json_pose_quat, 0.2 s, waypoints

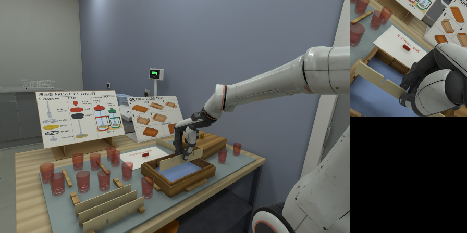R 469 -91 961, 4 0 -100, 100 -3 4, 0, tips 21 58 176, 33 77 178, 9 77 178, -14 61 79, -31 59 72. Base. Camera 4 405 1278, 71 -66 -23, -67 -74 6
{"arm": {"position": [0.469, -0.091, 0.961], "rotation": [0.013, 0.718, 0.695, 0.014], "gripper": 0.000, "thumb": [0.021, 0.058, 0.176], "index": [0.033, 0.077, 0.178], "middle": [0.009, 0.077, 0.178], "ring": [-0.014, 0.061, 0.079], "little": [-0.031, 0.059, 0.072]}, "base": [0.000, 0.000, 0.000]}

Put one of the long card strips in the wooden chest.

{"arm": {"position": [0.469, -0.090, 0.956], "thumb": [0.021, 0.075, 0.170], "index": [0.032, 0.069, 0.174], "middle": [0.008, 0.069, 0.174], "ring": [-0.014, 0.062, 0.079], "little": [-0.030, 0.059, 0.072]}, "base": [0.000, -0.001, 0.000]}
